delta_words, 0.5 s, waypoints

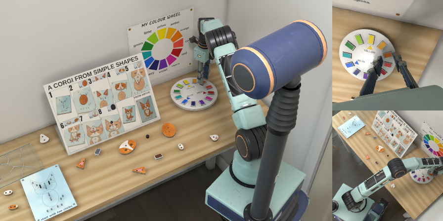R 144 1257 1502, -1 100 0, 58 0 82, 37. Base. Camera 1314, -2 70 71, 100 2 0

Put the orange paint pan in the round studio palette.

R right 6 up 75 near 27 tipaway 0 open 33
